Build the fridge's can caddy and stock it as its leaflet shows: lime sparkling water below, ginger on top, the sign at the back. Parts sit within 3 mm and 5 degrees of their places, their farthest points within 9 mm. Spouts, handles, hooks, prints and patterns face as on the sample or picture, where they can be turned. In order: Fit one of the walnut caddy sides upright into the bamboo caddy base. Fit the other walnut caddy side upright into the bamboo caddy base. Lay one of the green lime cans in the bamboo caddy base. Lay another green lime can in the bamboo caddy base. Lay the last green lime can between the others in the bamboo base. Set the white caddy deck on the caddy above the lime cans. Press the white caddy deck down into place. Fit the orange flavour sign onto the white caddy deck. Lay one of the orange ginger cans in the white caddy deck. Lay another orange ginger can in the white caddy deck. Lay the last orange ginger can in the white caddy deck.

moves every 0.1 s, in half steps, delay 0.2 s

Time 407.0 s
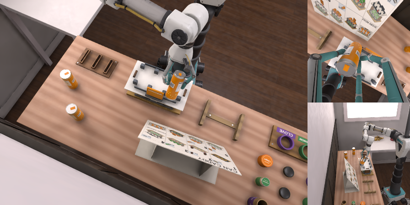C569 R530690346490597476407500536032t500447700i506504696m494504697e459612404

hold
R505506505499504496500
R508518506499508494500
R509530510497510495500
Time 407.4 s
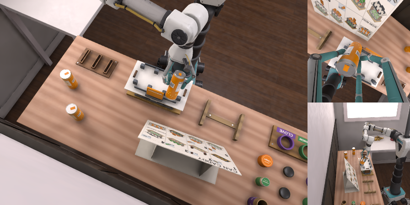C569 R530690346490597476407500536032t500447700i506504696m494504697e459613404

R507538513497508497500
R508540515499506496500
R508540516501502496500
R510534524509498494500
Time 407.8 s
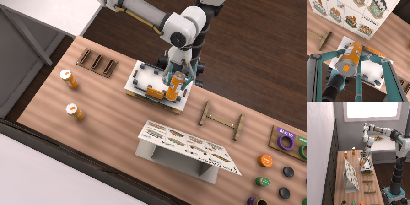C569 R531697348492597475409503541032t500447700i506504696m494504697e458616404

R513528534518496489500e487520514
R516526539523494486500e485518516
R514528538525494483500
R512526530521494486500
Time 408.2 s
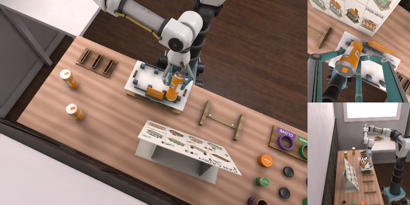C569 R533703352497598481409505540032t500447700i506504696m494504697e457620405

R508518516516496492500
R498508492509498496500
R490498469
R490502468505498497500
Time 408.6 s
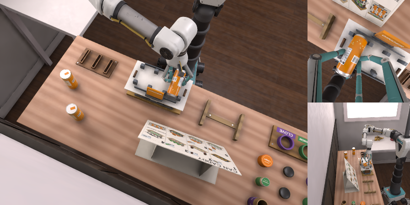C569 R535707357504600493408506538032t500447700i505504696m494504697e456623405

R493510481509496496500
R501522498511496495500
R503524505511496495500
R504518509
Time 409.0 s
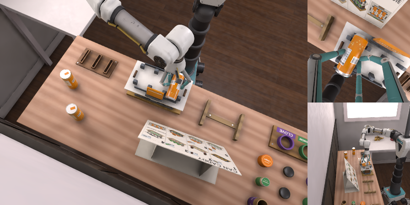C569 R533709353506600498407507537032t500447700i504504696m494504697e457625404

R504506509
hold
hold
hold
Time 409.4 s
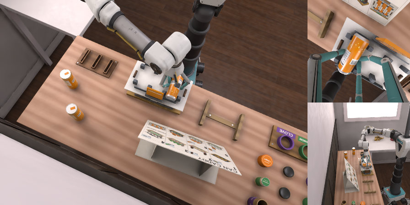C569 R534711354508600502407507536032t500447700i504504696m494504697e457626404

hold
Rt500488500i504502499m496502499
hold
Rt500488500i504502499m496502499
R504500501t500499499i506503500m494503500
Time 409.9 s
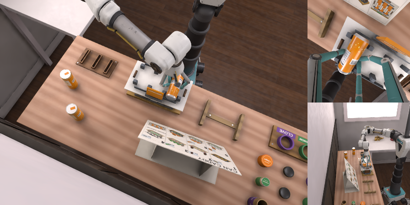C569 R534712355508600502407507536037t500441700i506505695m493505696e457626404

Rt500505500i509505503m492505503
Rt500506500i506503503m495503503
Rt500504500i502500502
Ri501500502m499500502
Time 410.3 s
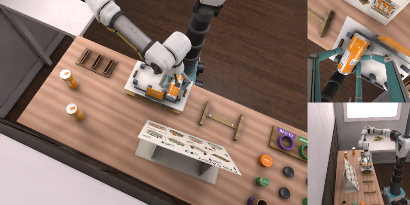C569 R534712355508600502407507536052t500439700i515509696m484510697e457627404

Rm499500501
Ri502501502
Ri501500501
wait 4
R500498502
hold
hold
hold
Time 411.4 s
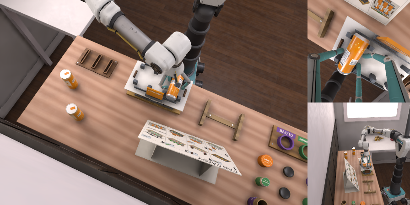C569 R534712355508600502407507536053t500441700i517510700m483510699e457627404

R502490501
R502478501
R502464501
R502456501
R500446502500502500500
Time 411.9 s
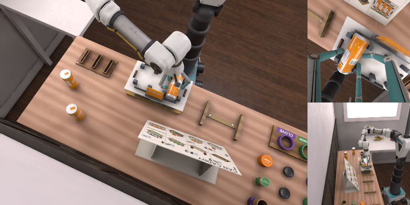C569 R534710355508600502407507536053t500441700i517510700m483510699e457625405

R499438502500506500500
R490428502500516498500e487468522
R484424504499528496500
R476430504497538495500
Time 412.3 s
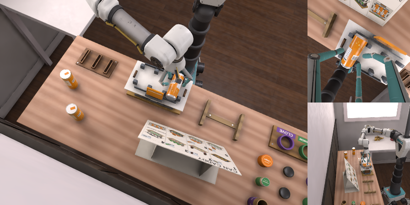C569 R533699355509600501408507539053t500441700i517510700m483510699e456621406

R472442505496542493500
R470456503496544493500
R469466502496546493500
R469474502497546495500
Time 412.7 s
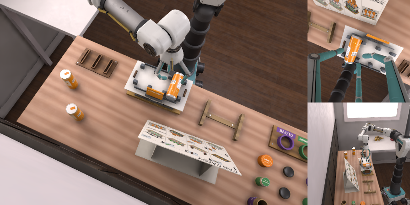C569 R528689355512599497421512560053t500441700i517510700m483510699e451618414

R469478500497546495500
R469484500497546495500
R469486500497546495500
R467490500496546493500
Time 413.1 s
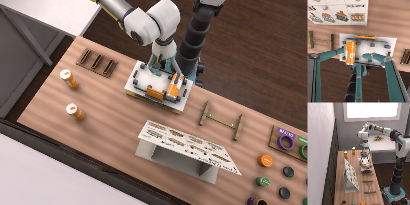C569 R523685354514599492438516577053t500441700i517510700m483510699e447617421

R467492498496546493500
R468494496494546493500e484498543
R468496496495546495500
R470496495497546495500
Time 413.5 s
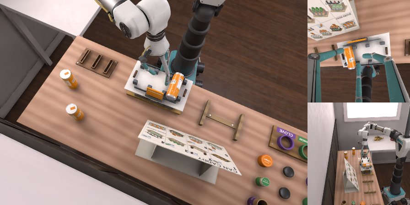C569 R517684353515598485462520591053t500441700i517510700m483510699e444618428

R470500495497546495500
R467500494497546495500
R469502493495546495500
R469502493494546493500
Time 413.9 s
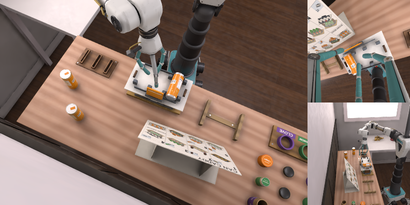C569 R511684351514597479490523597053t500441700i517510700m483510699e442618433

R469504493494546493500
R469506491496546493500
R471506491497546495500
R472506488497546495500
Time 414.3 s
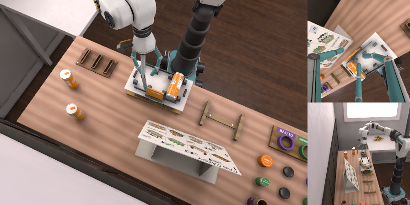C569 R504685349510595472521526594053t500441700i517510700m483510699e440620438

R470506489497546495500
R470508489496546493500
R468508487494546493500
R470508487494546493500e497502513
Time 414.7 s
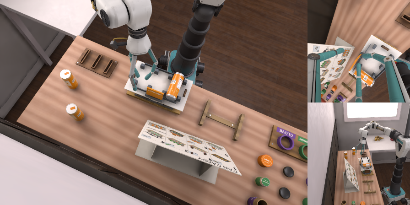C569 R498686347506595468548526584053t500441700i517510700m483510699e440620440

R469508485497546495500e498496509
R469508485497546495500
R469510485497546495500
R469508483495548495500
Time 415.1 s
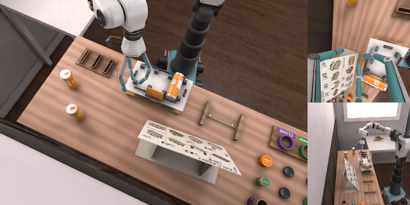C569 R492688344501594465567526569053t500441700i517510700m483510699e440620441

R469508483495548495500
R469508483495546495500
R469510483496546493500
R466510482496546493500
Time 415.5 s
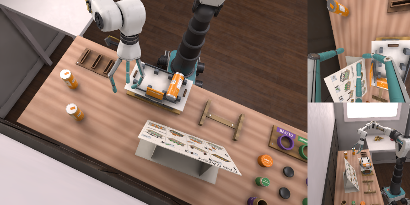C569 R486690341494593463585524547053t500441700i517510700m483510699e440621440

R465510482496546493500
R465508482495546495500
R464508480495546495500
R464508480495546495500
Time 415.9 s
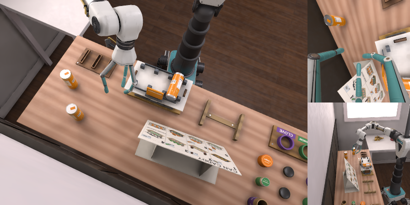C569 R479692337488592464596521521053t500441700i517510700m483510699e440621438

R464510480497546495500
R462510481496546493500e506498482
R462508481496546493500
R460506479495546495500
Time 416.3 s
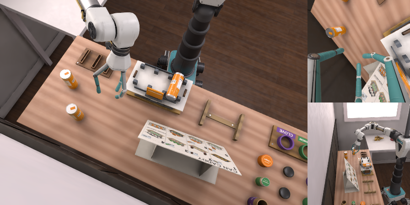C569 R472694334481592466598518493053t500441700i517510700m483510699e441622435

R460508481495546495500
R460508479495546495500
R458508480496546493500
R458508480496546493500
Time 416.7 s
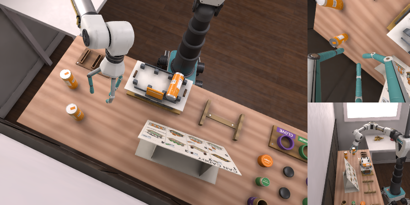C569 R464696330476592470593513465053t500441700i517510700m483510699e442622431

R456508482497546495500
R456508482495546495500
R456508482495546495500
R454508483495546495500
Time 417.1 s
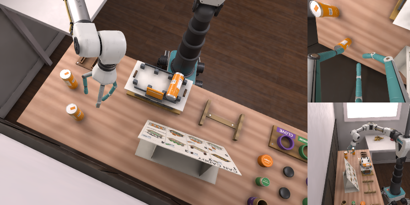C569 R456698327472593475580509441053t500441700i517510700m483510699e444622427

R452508481495546495500e512502472
R446508481495546495500e511502470
R439510478496546493500e514506472
R431514478497540495500e512510472
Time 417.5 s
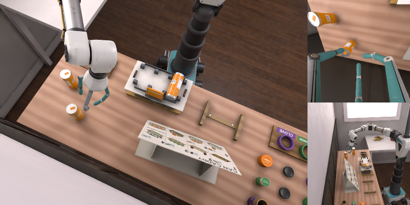C569 R447700324469593481561504421053t500441700i517510700m483510699e446623422

R427516479497534495500
R436516483498524499500
R450510488498514499500
R471504493
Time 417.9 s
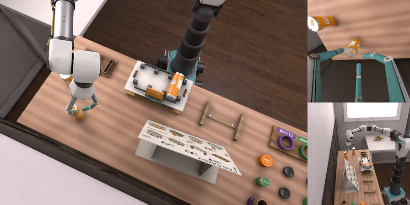C569 R435703320469594487540501408053t500441700i517510700m483510699e448624417

hold
hold
hold
hold
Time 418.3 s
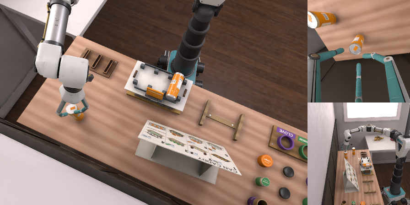C569 R429705318469594488536500407053t500441700i517510700m483510699e449625417

R503516503
R503536503500502502500
R502562501
R502576500
R502586501
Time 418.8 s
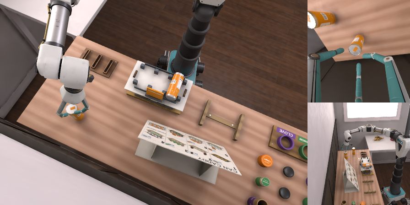C569 R429709319468594488536500407053t500441700i517510700m483510699e449627416

R503584503498500500500
R503570503
R503552503
R504528501
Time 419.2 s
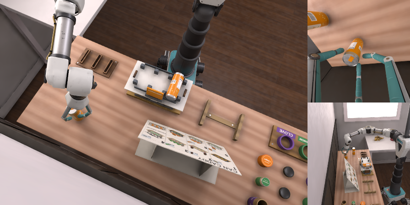C569 R429724318468594488535500406053t500441700i517510700m483510699e450633414

R502510501
hold
hold
hold
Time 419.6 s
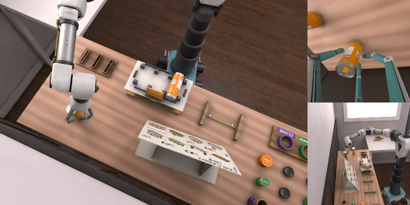C569 R429729318468594488535500407053t500441700i517510700m483510699e451635414

Rt500507500i495497501m504498502
Ri490494497m510494497
Ri490494497m510494497
Rt500503499i490494496m510494496
Ri490495496m510494496
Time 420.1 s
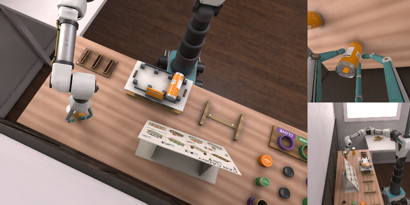C569 R429729318468594488535500407037t500447700i510505698m491506698e451635414

Rt500505500i490494496
Rt500507500i491494496
Rt500509500i491493495
Rt500510500
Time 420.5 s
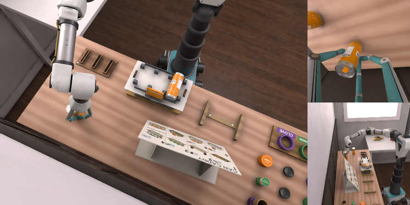C569 R429729318468594488536500407032t500446699i505504696m495504696e451635414

Ri492492496
hold
hold
hold
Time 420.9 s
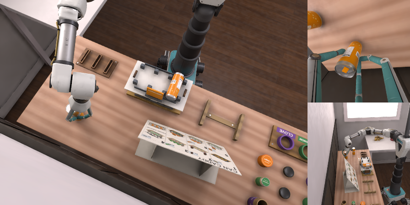C569 R429729318468594488536500407031t500447699i504503696m494504697e451635414

hold
hold
R505494503
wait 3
R502480501
R505462503
R518444508502494501500
R536434514503486503500
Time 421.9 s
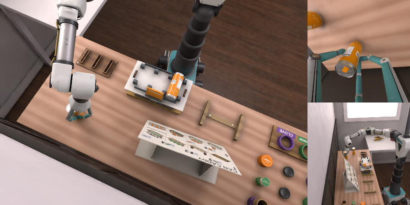C569 R429727318468594488535500406031t500447700i504503696m494504697e450634414

R554438519506474507500e489466515
R566448525508466508500e488470519
R568460526511460510500
R564468525513458511500
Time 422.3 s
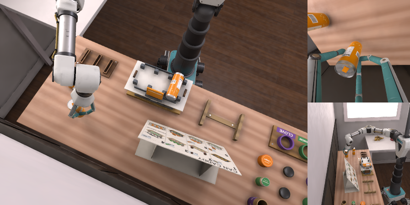C569 R438716321466593485550504413031t500447700i504503696m494504697e448629418

R555472523513458511500
R553474524513458511500
R551474524511456510500
R550476525511456510500
